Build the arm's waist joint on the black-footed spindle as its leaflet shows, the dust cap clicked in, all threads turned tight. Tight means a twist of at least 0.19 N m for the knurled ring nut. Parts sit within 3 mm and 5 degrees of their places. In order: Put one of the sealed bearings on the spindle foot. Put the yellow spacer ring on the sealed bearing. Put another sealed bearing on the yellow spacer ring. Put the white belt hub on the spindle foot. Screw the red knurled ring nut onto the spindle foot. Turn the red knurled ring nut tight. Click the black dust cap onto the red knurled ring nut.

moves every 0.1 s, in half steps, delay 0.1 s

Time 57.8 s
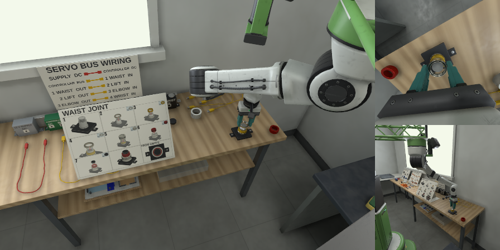C546 R577708452500600499400500497045e517613407

R500522500
R501524499
R501520499
R500512500
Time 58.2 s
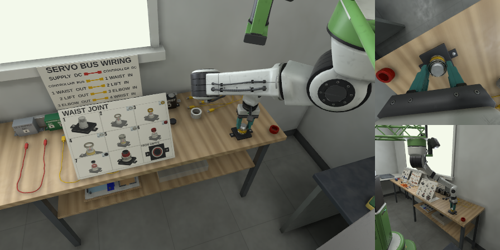C546 R577713452500600499400500497045e518616407

R500506500
hold
hold
R500502500500500500515
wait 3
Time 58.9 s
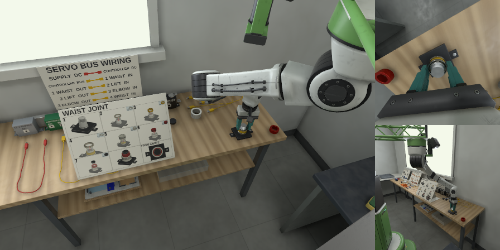C546 R577714452500600499400500497049e519617407

hold
hold
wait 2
R500480500
R496462502500500500515
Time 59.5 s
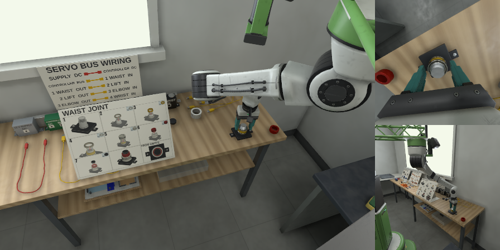C546 R577714452500600499400500497060e519617407

R479460511
R460468520e480472495
R434476534e477470493
R416482545e478474488
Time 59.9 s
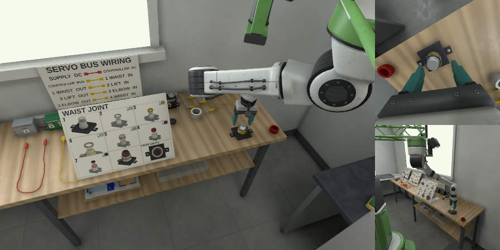C546 R573707454500600499400500497072e516612406

R406488550e481478488
R403494550
R403502550
R403508550
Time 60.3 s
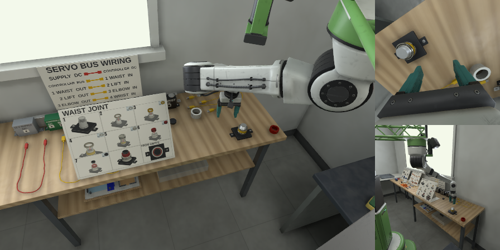C546 R553704464500600499400500497075e512607404

R402510549
R403510547e511504512
R412512544e517506520
R423514541e522510523
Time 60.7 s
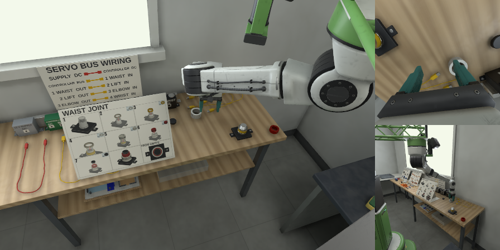C546 R532706475501600499400501497075e513609405

R445514528
R467514516
hold
R497502503
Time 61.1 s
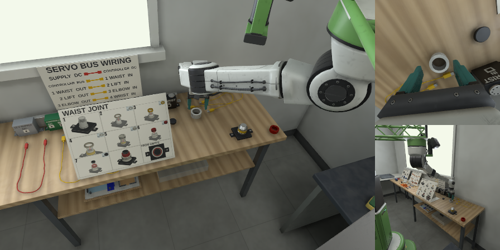C546 R520709481501600499400501497075e517611409

R500500500501500501500
hold
hold
hold
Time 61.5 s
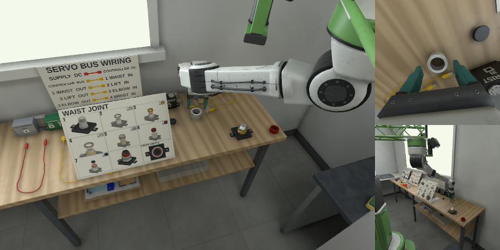C546 R519709481500600499400500497075e517611409

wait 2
R503514503
R503532506
R502544504
R499544501500500500475
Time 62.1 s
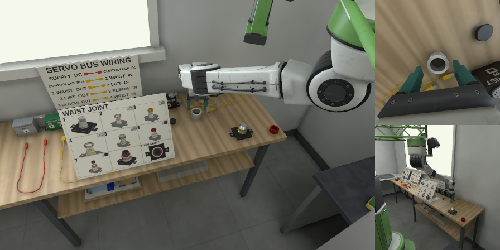C546 R520713482500600499400500497075e520614410

R500536500
R500524500
R500510500
R500502500
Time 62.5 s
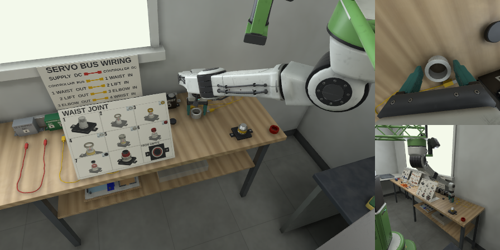C546 R520721482500600499400500497075e525619413

hold
R500500500500500500460
R500500500500500500490
R500500500500500500490
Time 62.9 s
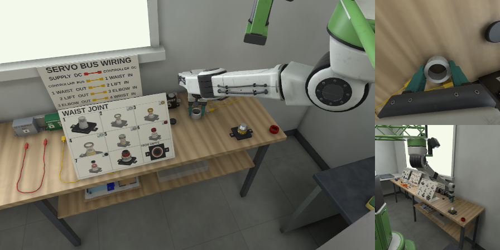C546 R520721482500600499400500497057e525619413

R500500500500500500490
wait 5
R501480499
R503460500
R508448497e464464486
